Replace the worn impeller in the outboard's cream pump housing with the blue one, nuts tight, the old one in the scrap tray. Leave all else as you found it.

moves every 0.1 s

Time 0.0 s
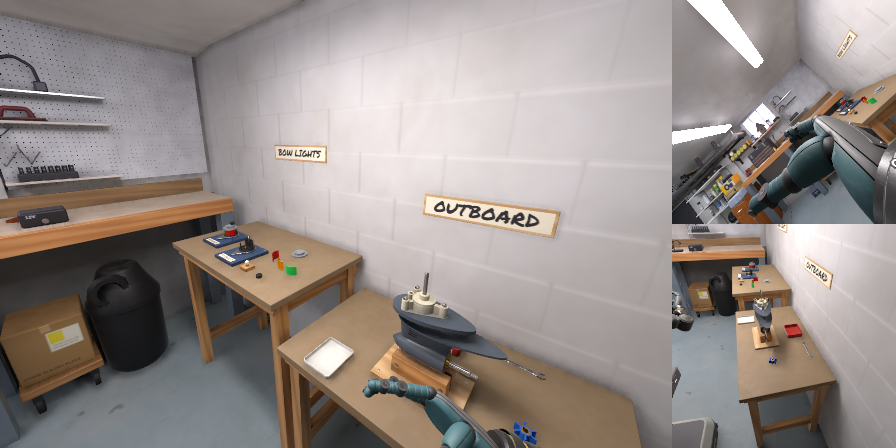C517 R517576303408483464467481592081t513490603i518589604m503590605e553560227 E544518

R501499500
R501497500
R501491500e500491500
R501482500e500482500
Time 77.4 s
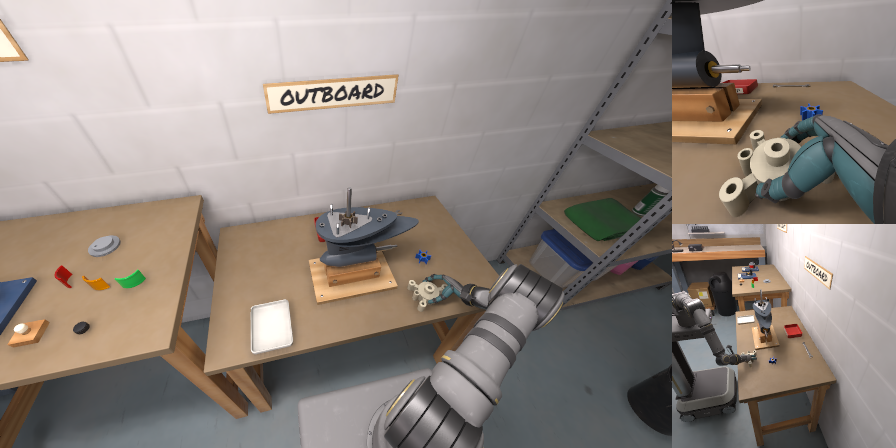C544 R578696372427568502503500600061t513503604i518576605m504577605e581603312 E488544

hold
Rt501515500i499490500m500494500
Rt499500500i500499500m500499500
Rt500499500i500501500m500501500
Rt500499500i500502500m500502500
Rt500499500i500502500m500503500
Rt500498500i500503500m500503500
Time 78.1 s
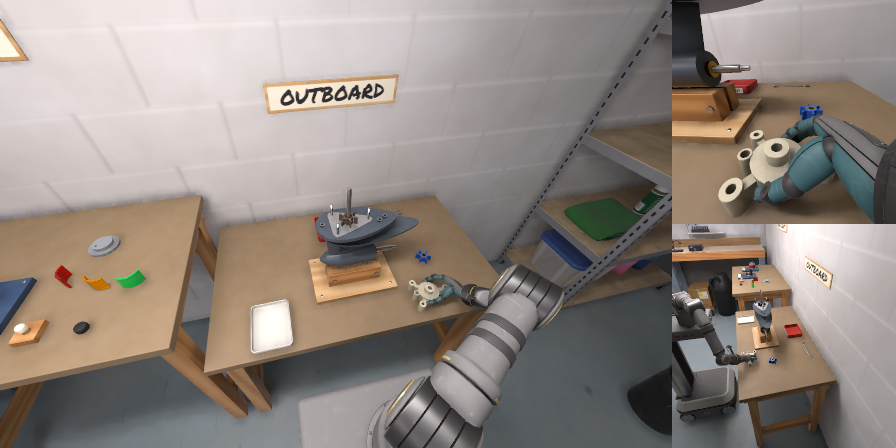C544 R578696372427568502503500600067t513500604i518578605m503580605e581603312 E488544

Rt500491500i500508500m500508500
hold
Rt500495500m500504500
hold
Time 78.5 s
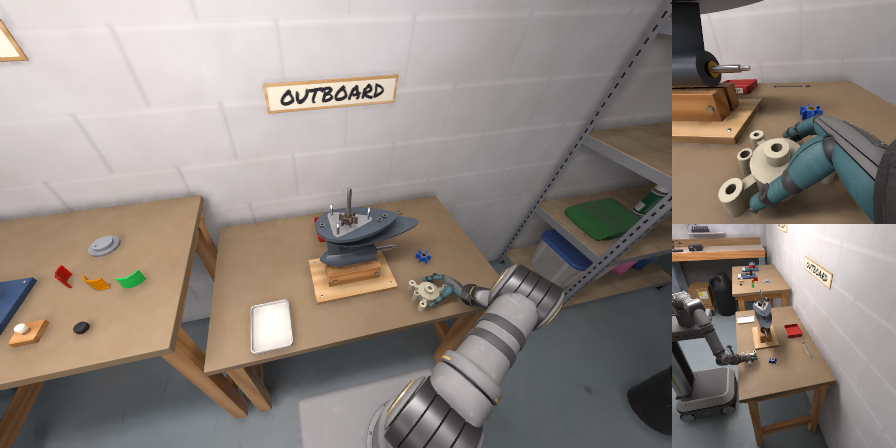C544 R578696372427568502503500600081t513491604i518586605m503586605e581603312 E488544

R501498500
R504495500
R510490500
R517485500
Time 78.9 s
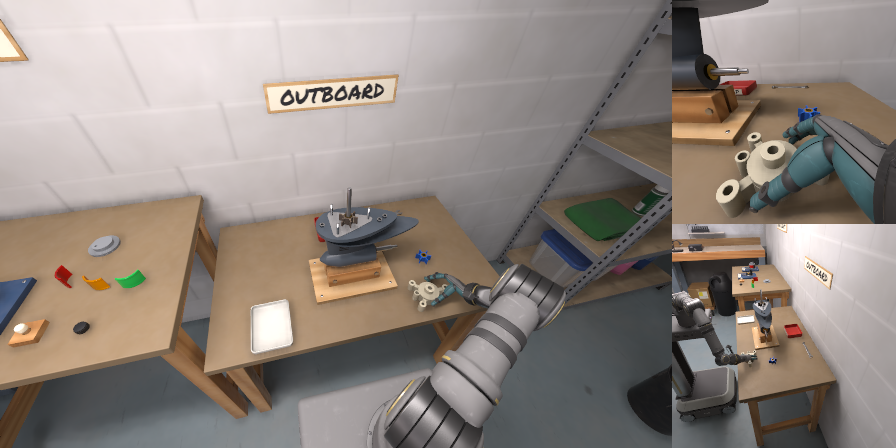C544 R580694372427568502503500600081t513492604i518586605m503586605e581603312 E488544

R521480500
R522476500
R515470501499501499500
R504463503499502497500
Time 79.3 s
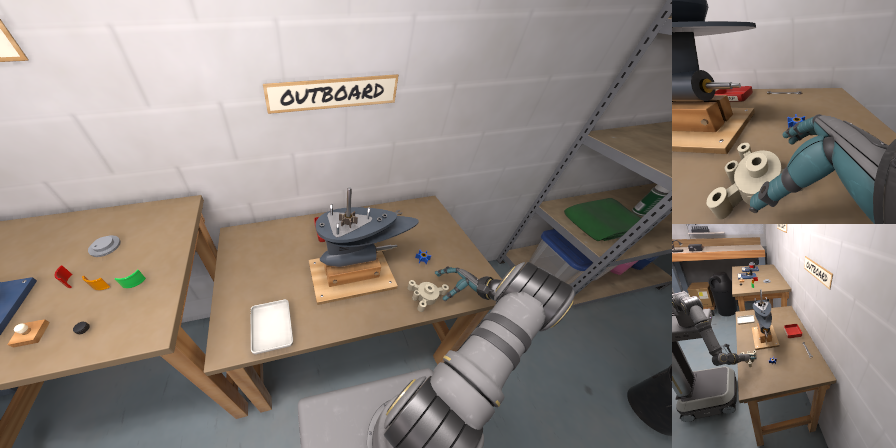C544 R587685372427568502503500600081t513492604i518586605m503586605e582600310 E488544

R490456505499504495500
R479449507500505494500
R472445507499507493500
R469443507499508492500
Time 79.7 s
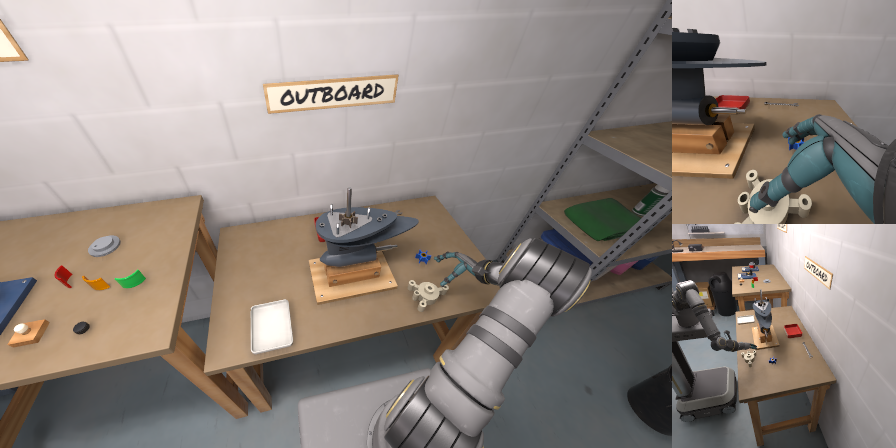C544 R580668375433574507511501599081t513492604i518586605m503586605e574582307 E488544

R468443506499509492500
R468443506499510492500
R467445507498510492500
R466447509498509492500
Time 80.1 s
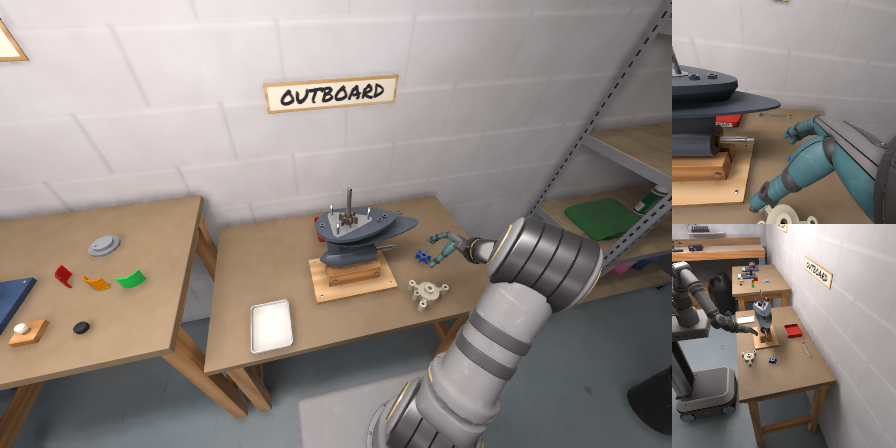C544 R569648377442580513523501597081t513492604i518586605m503586605e560563299 E488544

R462450511498507493500
R459454514499506495500
R456458516499505496500
R454460518499504496500
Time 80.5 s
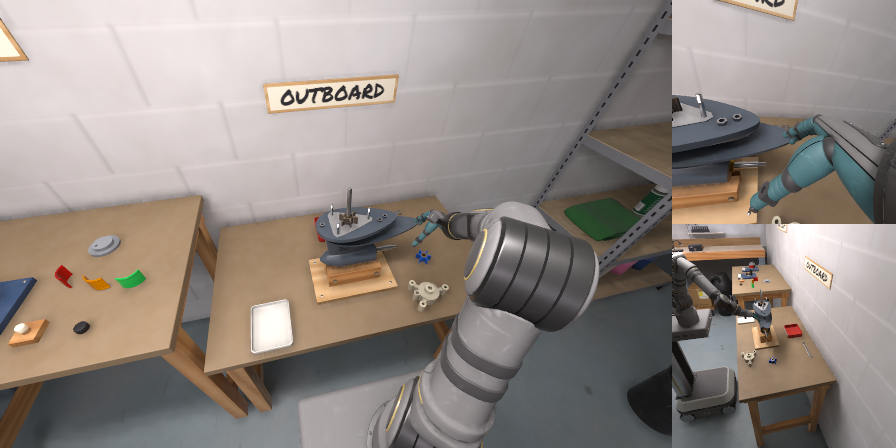C544 R555633382449584516530500595081t513492604i518586605m503586605e546554289 E488544

R452462517499503496500
R451466516499502497500
R449471513499501497500
R446477511499500498500
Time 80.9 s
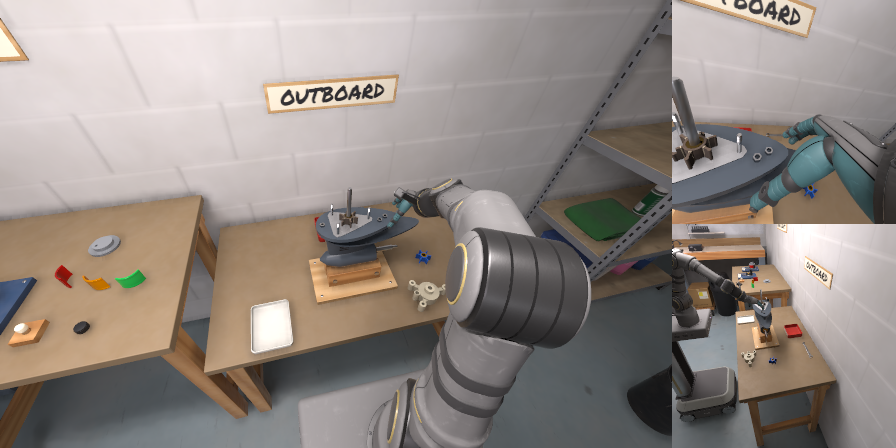C544 R538622387453587515532500595081t513492604i518586605m503586605e539552284 E488544

R445481510499498498500
R445483509499498498500
R452486507499498498500
R462489505
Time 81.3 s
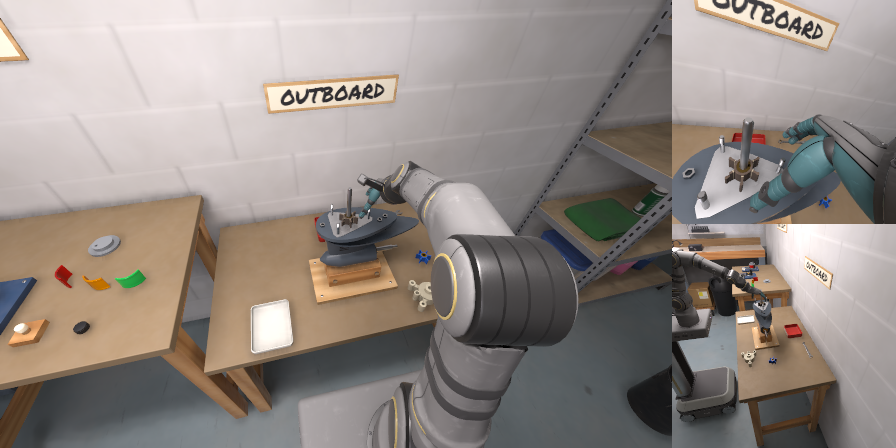C544 R520616389455588513530501596081t513492604i518586605m503586605e536551283 E488544

R476493503500499499500
hold
hold
R500499501
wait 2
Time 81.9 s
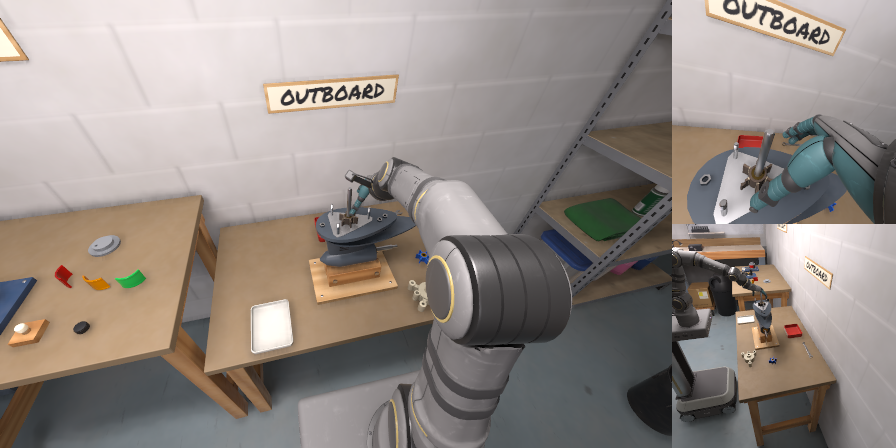C544 R515614390456589513529500596081t513492604i518586605m503586605e534551283 E488544

Rm500499500
Ri498501500m500488499
Rt500499499i497502499m500467489
Rt500498499i495502499m501455470
Rt500497499i496502499m502464460
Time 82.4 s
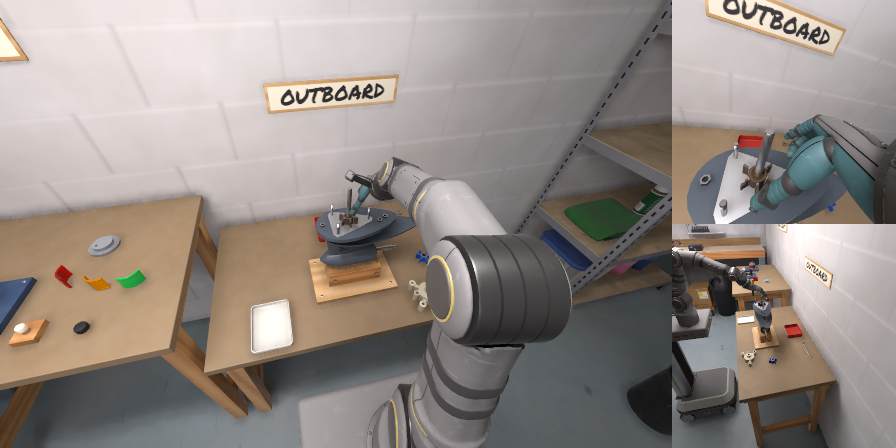C544 R515614390456589513529500596063t513491603i514587605m504547587e534551283 E488544

Ri498503499
Rm501495484
Rm500499495
hold
R500502501t500511501i500495501m500500499
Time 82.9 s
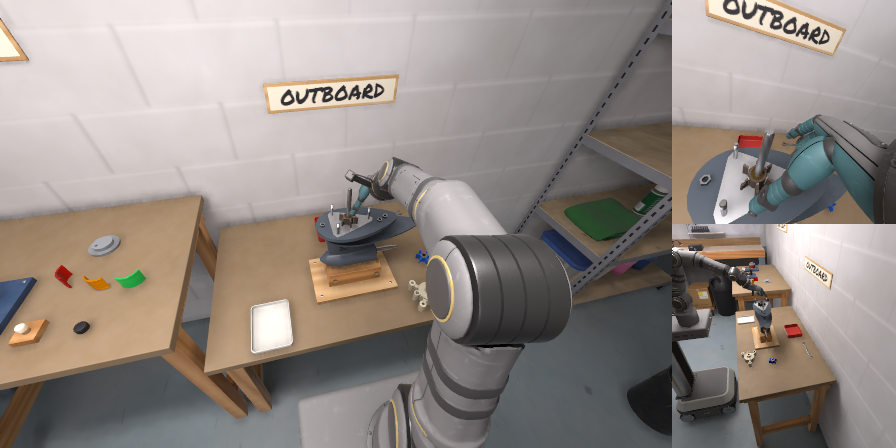C544 R515614390456589513529500596061t512489603i513589604m505537563e534551283 E488544

R498505501t500516501i500489501
R495510502t500516501i500489501
R492516503500500501500t500512500i500488500
R491521503t500506500i500494500
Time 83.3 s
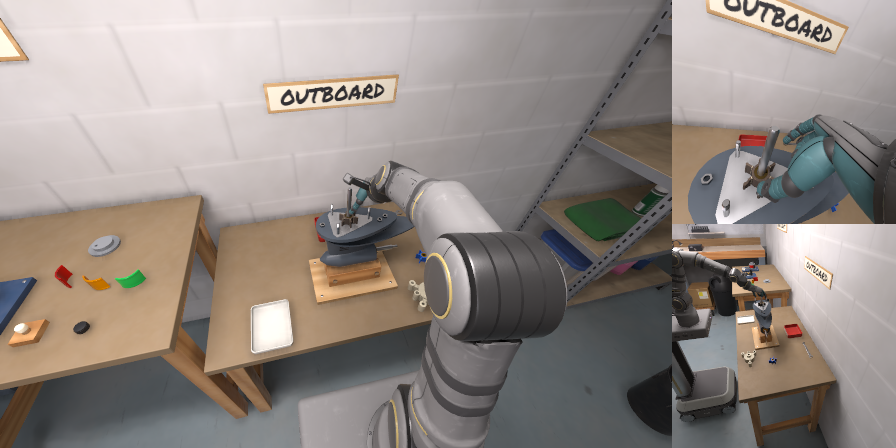C544 R514617390455588513529500596038t513506604i513577605m505537563e534552284 E488544

R490523504t500504500i500494500
R492522503t500503500
R494519503t500511499i500489500m500500498
R497517501t500502500i500497500m500500499
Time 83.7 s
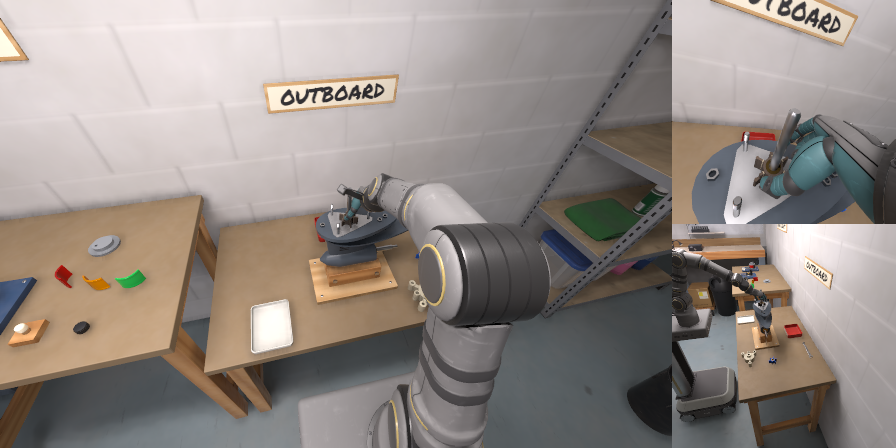C544 R511625391455588513529501596029t512511604i513569605m505537562e534553288 E488544

R499514501t500498500m500500501
R500511500m500500501
R500508501
R500505501
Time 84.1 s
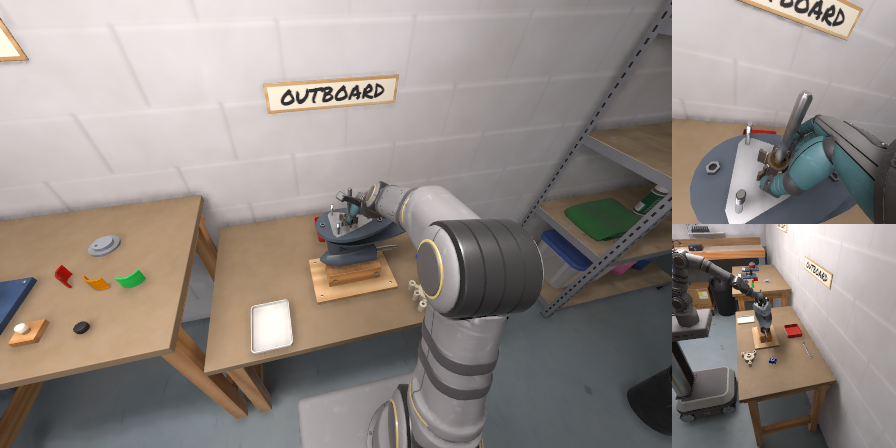C544 R510629391455588513529501596030t512510604i513568605m505537563e534554290 E488544

hold
R501501500
R501500500
hold
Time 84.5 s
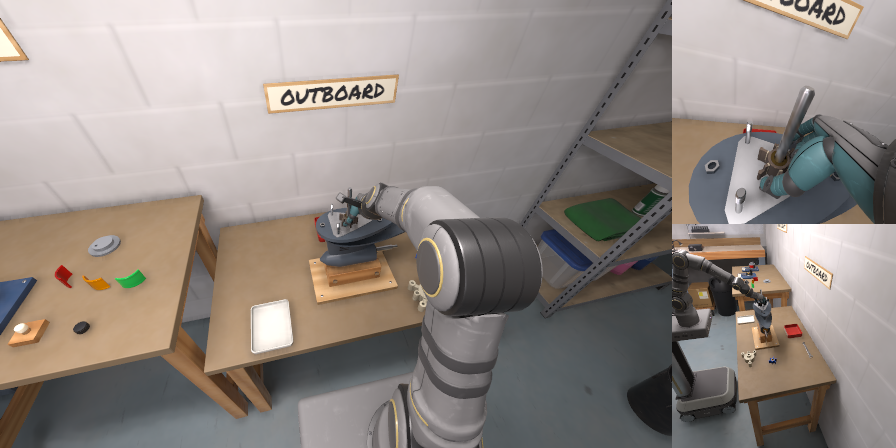C544 R510630392455588513529500596030t512510604i513568605m505537563e534554291 E488544

hold
Rt501506500i500495500
hold
Rt500506500
Rt500504500i500495500
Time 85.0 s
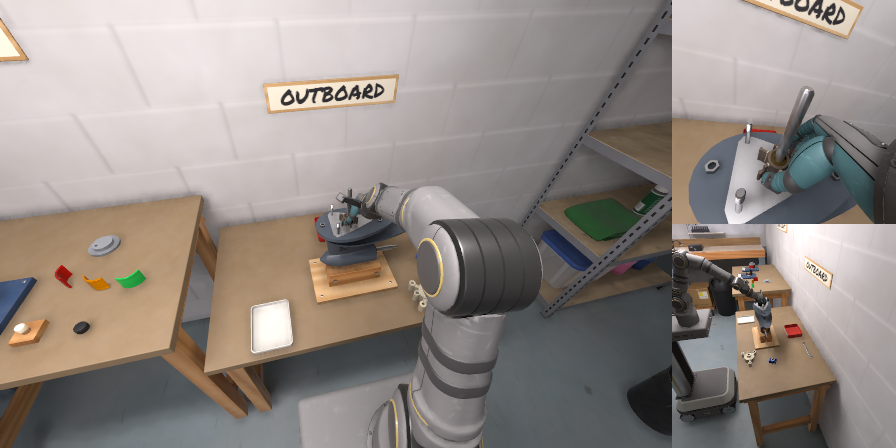C544 R510630392455588513529500596022t513515604i513564605m505537563e534554291 E488544

Rt500504500i500495500
hold
Rt500504500i500495500
Rt500504500i500496500
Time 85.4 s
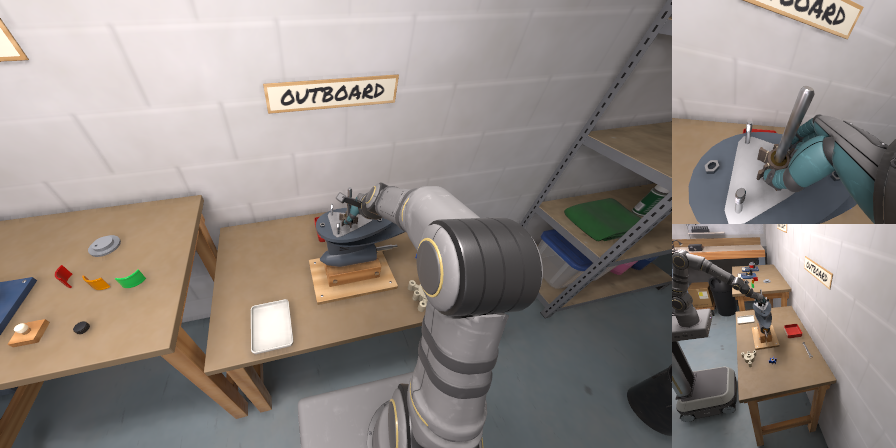C544 R510630392455588513529500596016t513519604i513558605m505537563e534554291 E488544

Ri500496500
Rt500504500i499500500
Rt500505499i500494499
Rt501515496i502484495m500500497
Rt502524491i504475490
Rt502526490i504473488
Rt502527489i505473488m500500497
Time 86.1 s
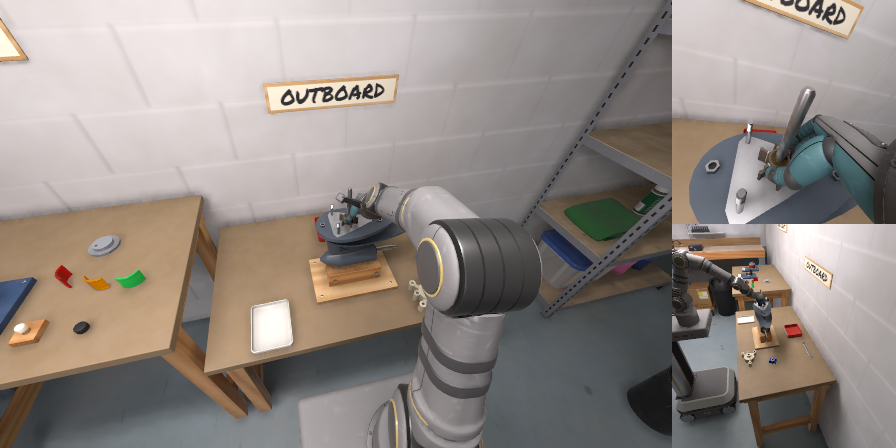C544 R510630391455588513529500596011t513523604i513556605m505537560e535554291 E488544

Rt503528489i505471487
R500499500501499500500t503531486i504468484m500500497
R501499500501497500500t504534484i506466482m500500497
R501498500501495500500
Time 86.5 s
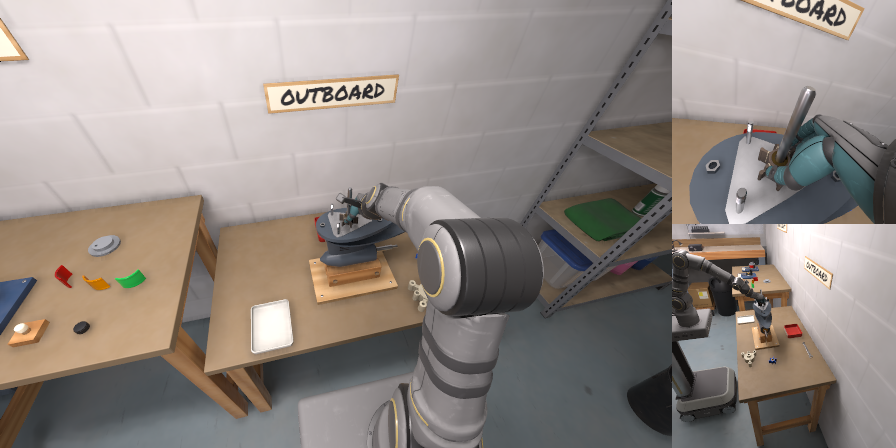C544 R510630391455588513528500596010t513523604i513555605m505537556e535554291 E488544

R501497500500493500500m500500498
R501495501500492500500m500500498
R501494501500494500500t503527488i505472487m500500498
R501492501t503526490i504473489m500501498
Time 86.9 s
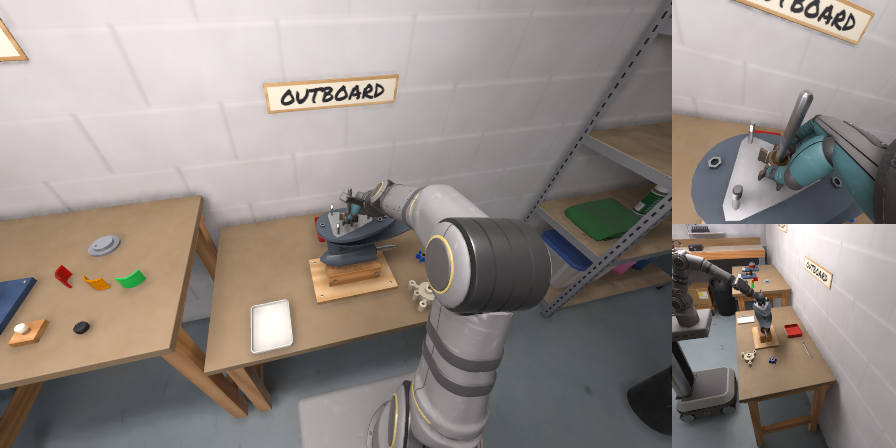C544 R510629391454588510520500598010t513523604i513555605m505537554e537554291 E488544

R501491500
R501490500t503527489i505472488
R501489500i505471487
R501489500500501500500
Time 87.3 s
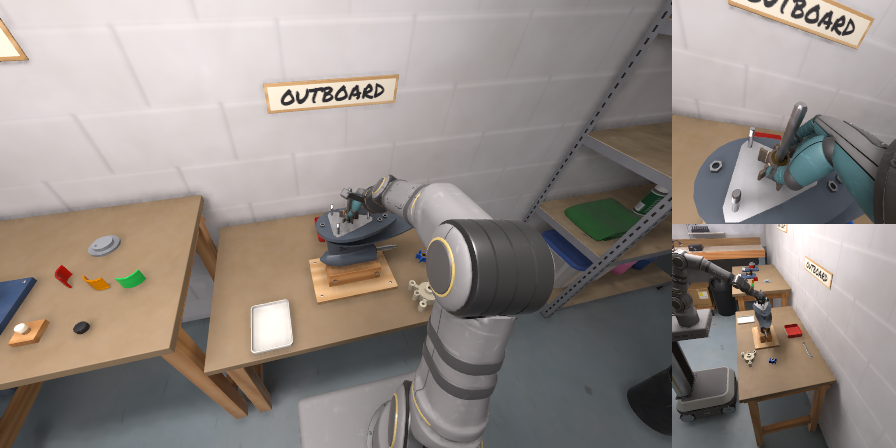C544 R510626391454588509519499598011t513523604i513556605m505538553e537553290 E488544

R501491500t503530486i505468484
R501494500t504534484i507466482
hold
hold
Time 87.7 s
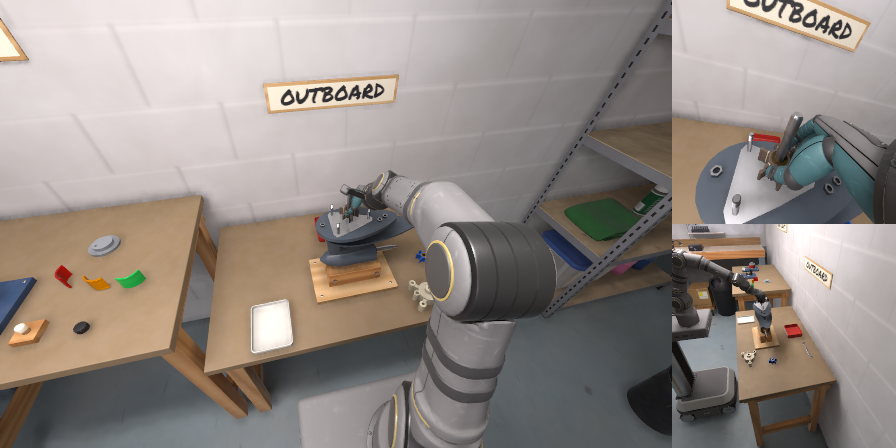C544 R510624391454588510520499598011t513523604i513555605m505538553e536553289 E488544

hold
Rt503531486i506468484
R501498500t502527489i505472487
R501494500t502524491i505475489
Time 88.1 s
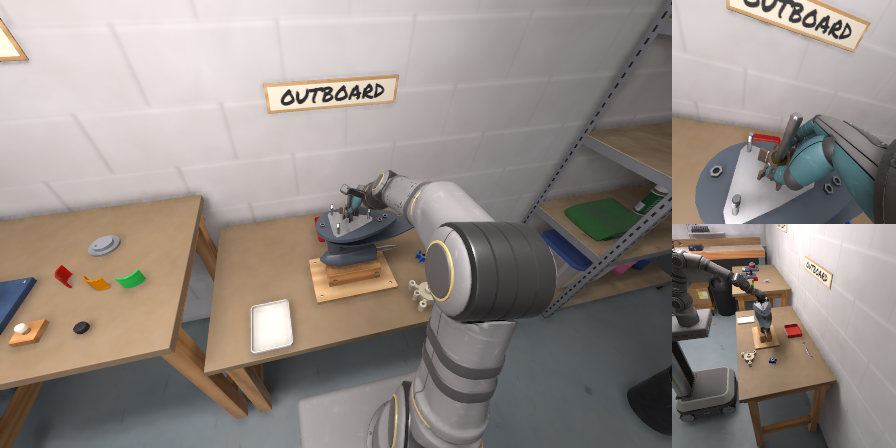C544 R510623391454588510520499598011t513523604i513556605m505538553e536553289 E488544

R501487500t501522492i503477490
R501476500t501520493i503478492
R501466500t501519494i504480493
R501459500t501518494
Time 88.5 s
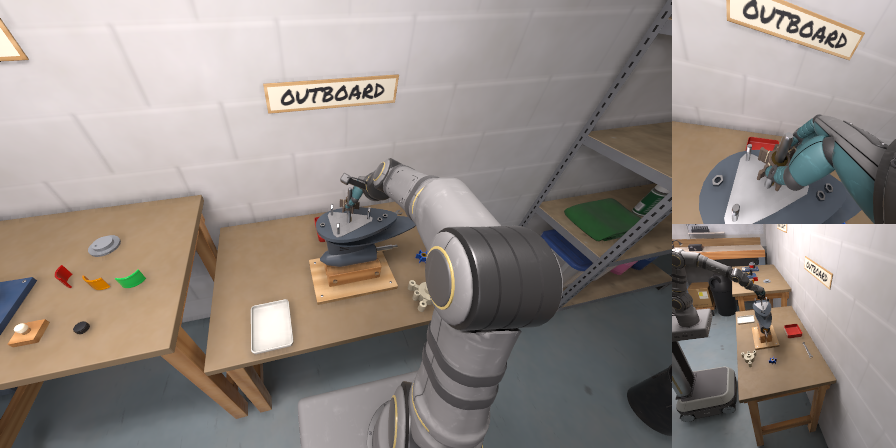C544 R510615391454588510520499598012t513523604i513556605m505538553e536552286 E488544

R501456500i503481493
R501456500t501517495
R500458501
R501466500499501500500
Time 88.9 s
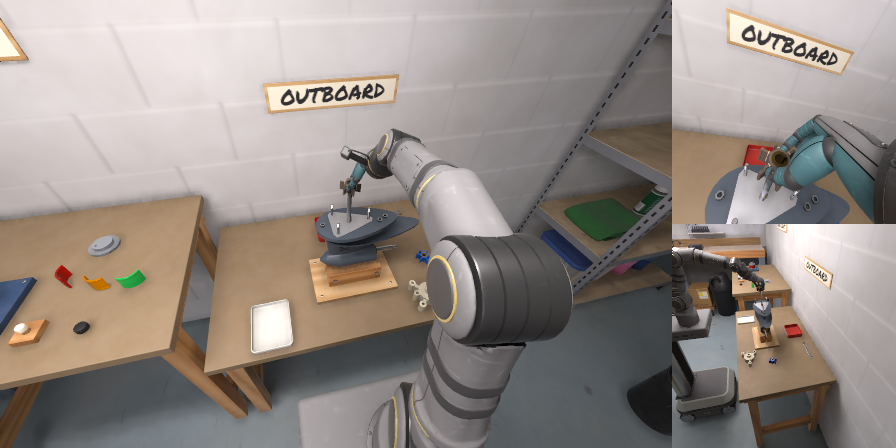C544 R510600392454588510520499598012t513522604i512555605m505538553e535551283 E488544

R501475500i503482494
hold
R500494501i503483495
Rt501517495
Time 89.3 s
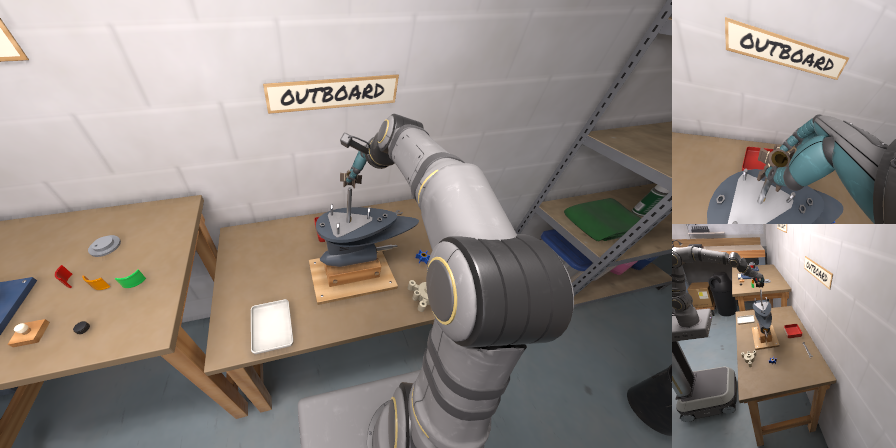C544 R510595391454588509521500598012t513522604i513555605m505538553e535551283 E488544

Ri503483494
hold
R501499500
R501495500e500495499
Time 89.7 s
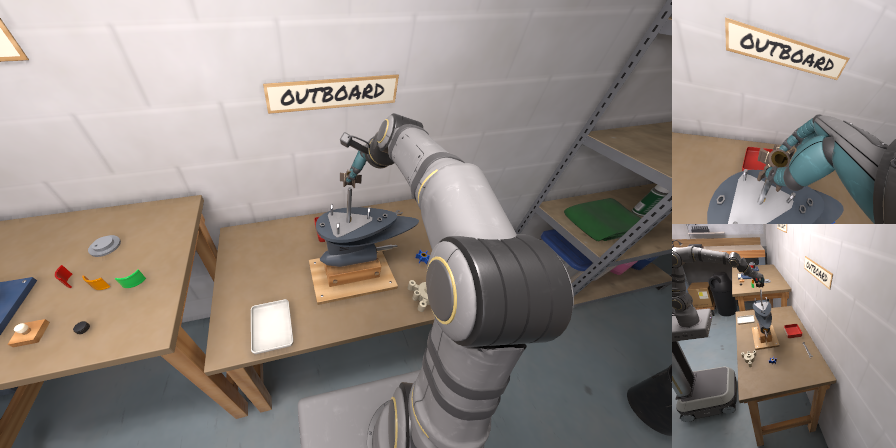C544 R510595391454588509521500598012t512522604i513555605m505538553e535551283 E488544

R501486500e500486500
R500478501e500478500
R500473501e500474500
R500475501e500474500
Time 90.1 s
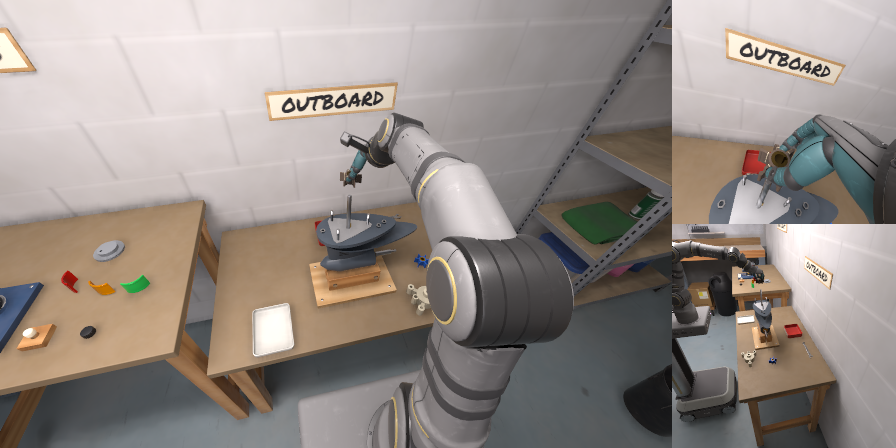C544 R510595391454588510521500598012t512522604i513555605m505538553e535552283 E488544

R501482500e500480500
R501491500
hold
hold
hold
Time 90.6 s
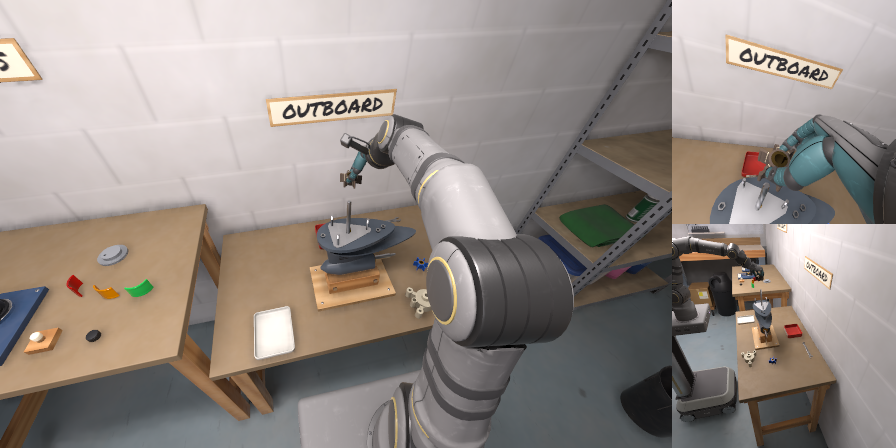C544 R510596391454588509521500598012t512522604i513555605m505538553e535551283 E488544

B503497500
B510491500
B519484501
B528477501
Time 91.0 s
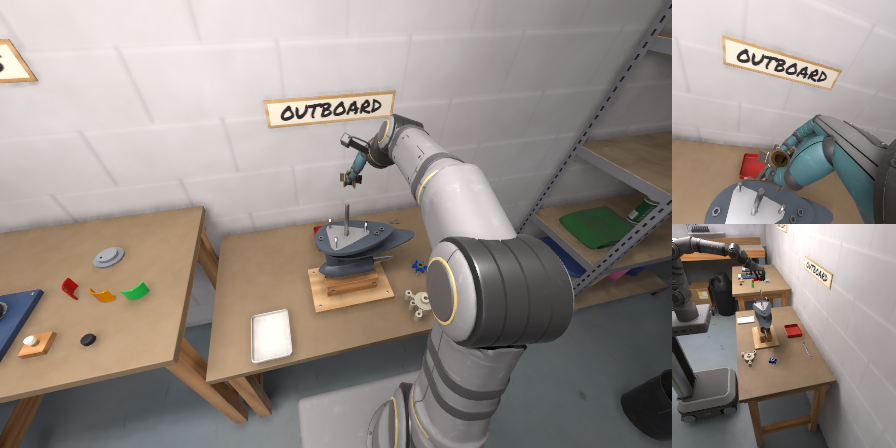C544 R510595392454588510521500598012t512522604i513555605m505538553e536551286 E488544

B535470502
B541465502
B546461502
B549458502
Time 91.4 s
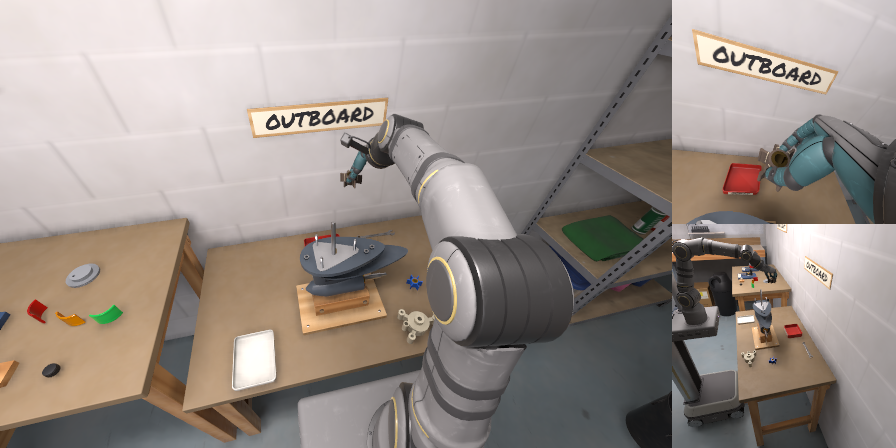C544 R510595391454588510521500598012t512522604i513555605m505538553e535551283 E488544

B551456502
B552456502
B551457502
B548459502
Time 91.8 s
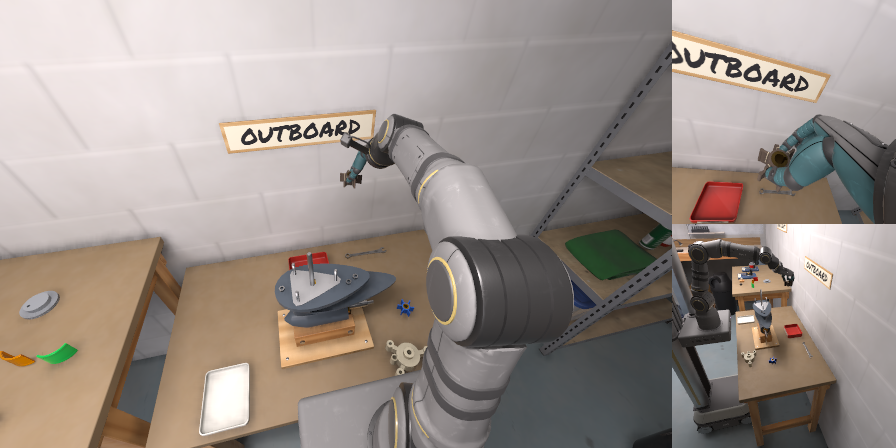C544 R510596391454588509521500598012t512522604i513555605m505538553e536551285 E488544

B544463502
B539468502
B532473501
B524479501
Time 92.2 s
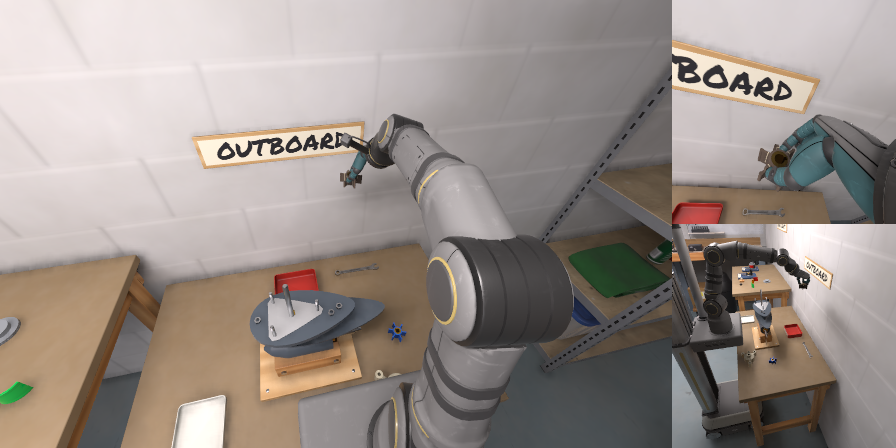C544 R510596391454588509521501598012t512522604i513555605m505538553e534551282 E488544

B515487501
B507494500
hold
hold
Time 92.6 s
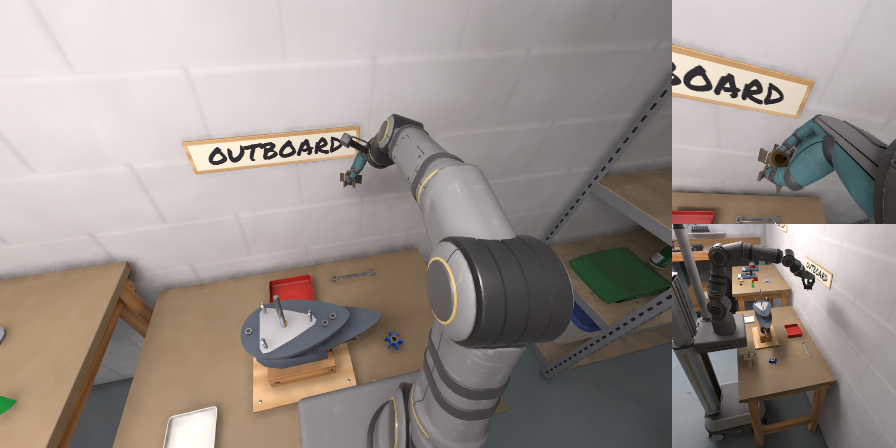C544 R510595391454588509521500598012t512522604i513555605m505538553e535551283 E488544

Rt502517495
hold
hold
R495507497500497500500
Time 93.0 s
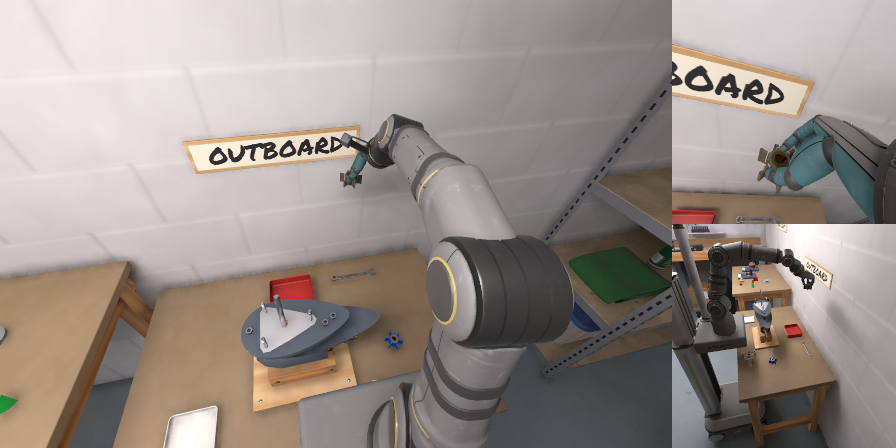C544 R510595391454588509521500598012t513522604i513555605m505538553e535551283 E488544

R489515493500494500500
R480529487500488500500
R472539482500483500500
R466547479500480500500
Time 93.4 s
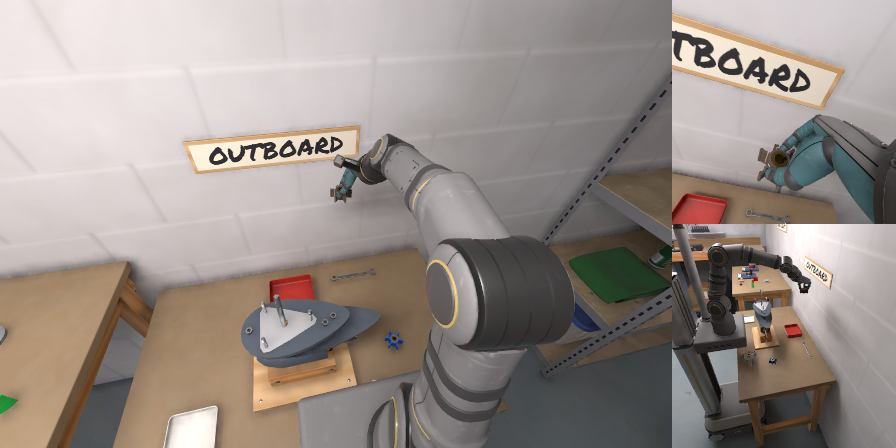C544 R503606386453588503506500600012t513522604i513555605m505538553e534551282 E488544

R465550479500479500500
R465553481500480500500
R467555485500480500500
R470557490500481500500
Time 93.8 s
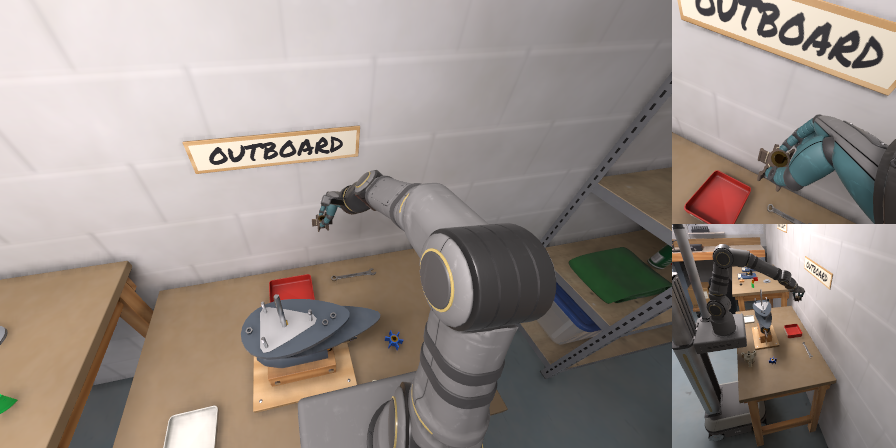C544 R491625380454589491481500598012t513522604i513555605m505538553e534552287 E488544

R472559495500481500500
R474560498500482501500
R474560500500482501500
R474560501500481500500
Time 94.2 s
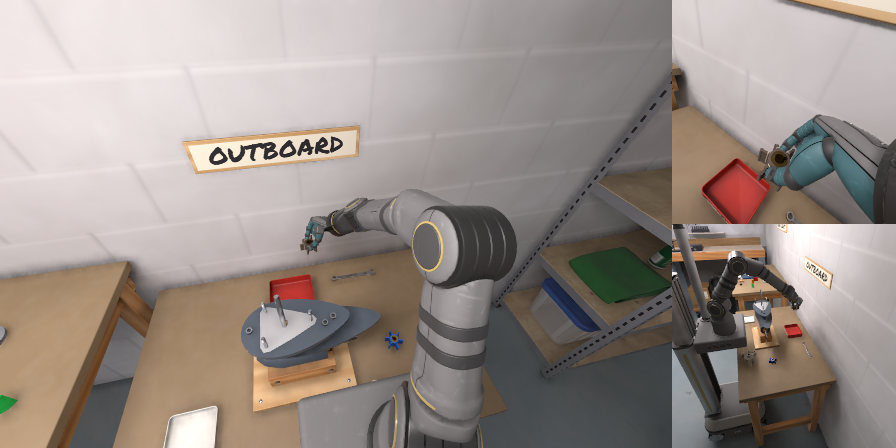C544 R481646378457588481460500592012t513522604i513555605m505538553e537559302 E488544

R475559503500479500500
R475559503500478500500
R475558503500478500500
R475558502500479500500
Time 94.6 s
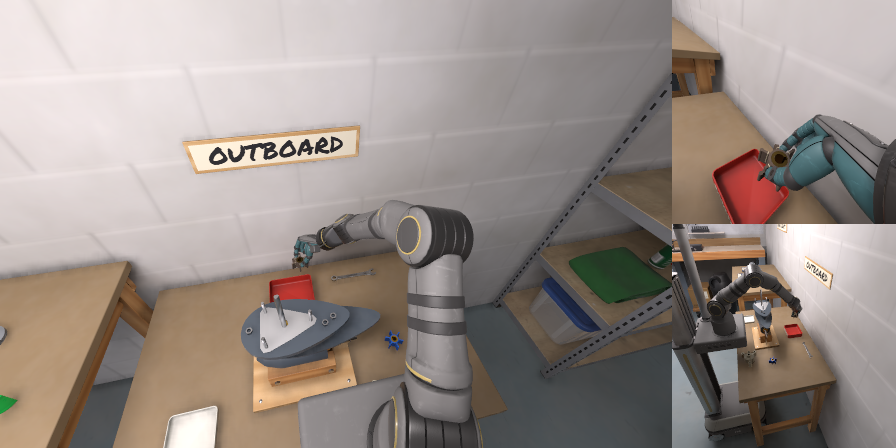C544 R471669379465588469435501576012t513522604i513555605m505538553e536579322 E488544

R476557500501479500500
R476556499501480500500
R478553499501481500500
R482544499500484500500
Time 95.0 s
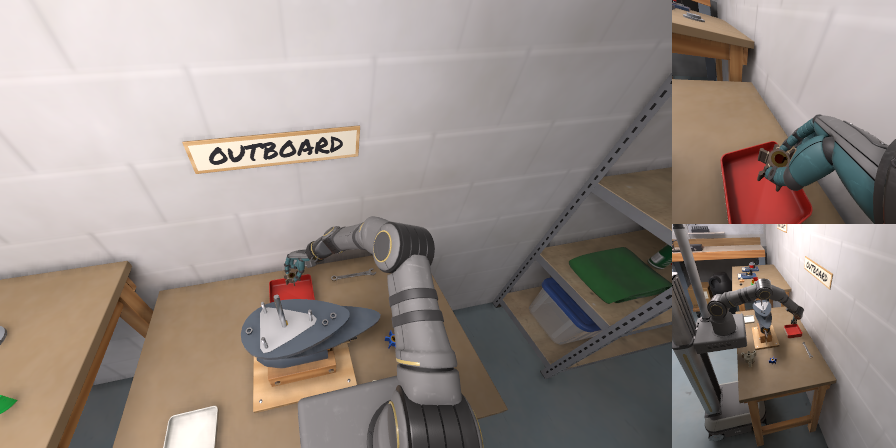C544 R464686378472588462420500561012t513522604i513555605m505538553e531593329 E488544

R487532499500488500500
R493517499
R498507500t503515496i502486496
R500501500t502509498i501492498
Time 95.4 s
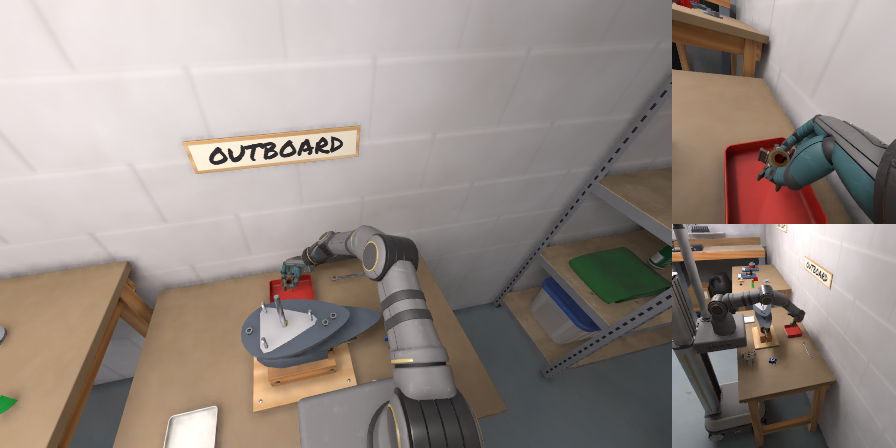C544 R462692378475588460416501554012t514522604i513555605m505538553e527603332 E488544

Rt502508498i501493498
hold
Rt500508498
hold
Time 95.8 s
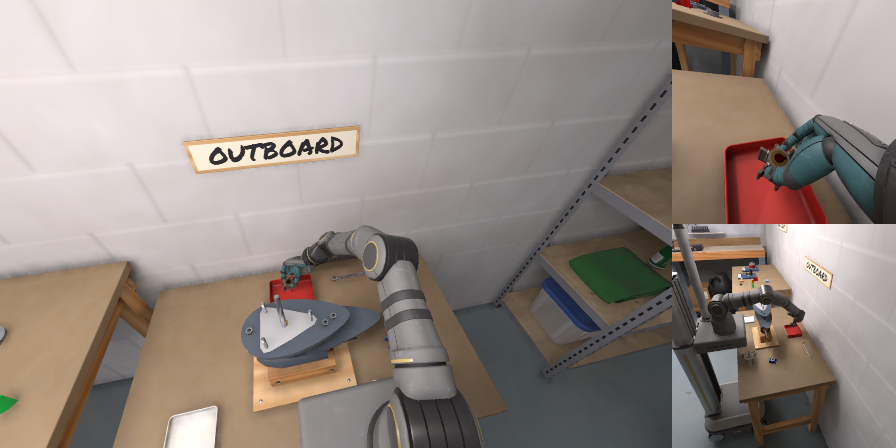C544 R462692378475588460416500554013t514522604i513556605m505538553e527603332 E488544

hold
R500498500
hold
hold
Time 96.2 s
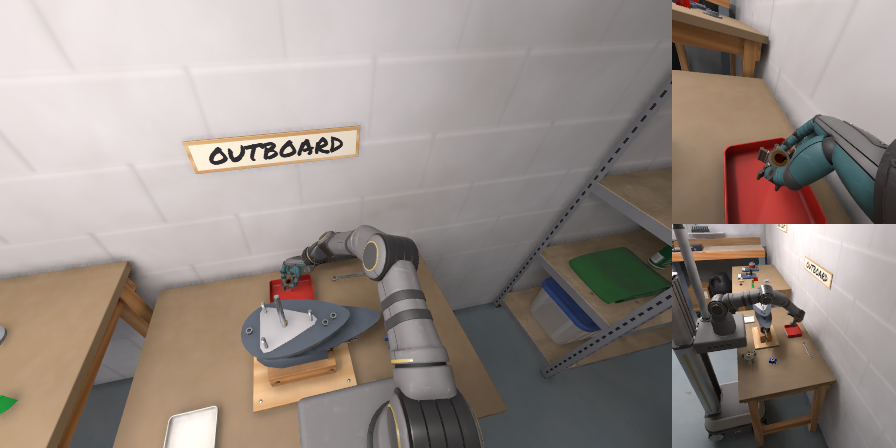C544 R462692378475588460416500554013t514522604i513556605m505538553e527603332 E488544

hold
R501504500
R502511500
R502521499
R503528499
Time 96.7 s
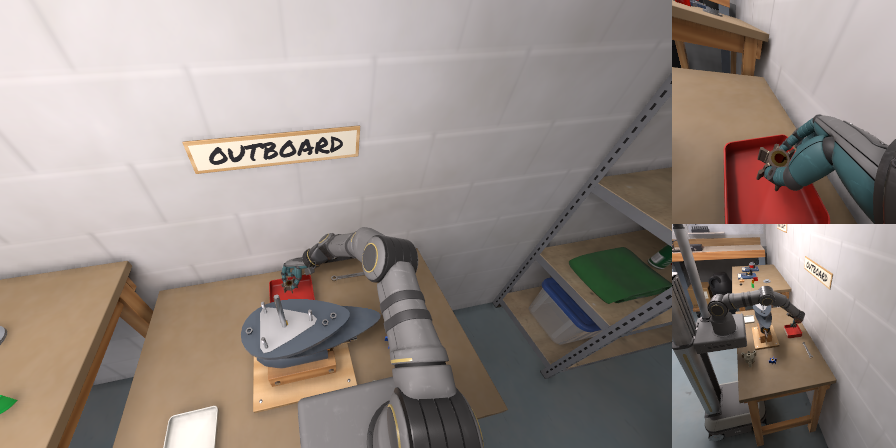C544 R462695378475588460416500554013t514522604i513556605m505538553e527605332 E488544

R502530499
R502527499
R501520499
R501514499
